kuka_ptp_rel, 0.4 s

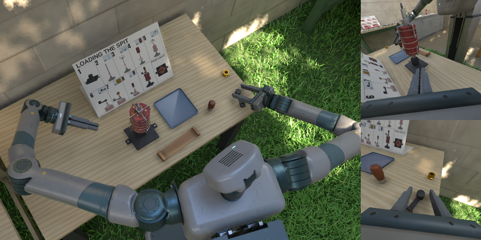R joints 22 70 -54 115 -148 20 31, 584 -324 752, 69 44 -57, 54 -84 0, 58. L joints 80 62 -106 71 -25 88 -117, 524 373 859, -30 -84 -46, -94 34 0, 4. Torso joints 653. Base. Camera -117 276 2338, 36 -16 -92, -27 -96 6

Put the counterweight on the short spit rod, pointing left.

R: PTP_REL {A1 -0.04, A2 -0.34, A3 -0.05, A4 -0.40, A5 0.10, A6 -0.12, A7 -0.33}
L: GRIP(7.0)
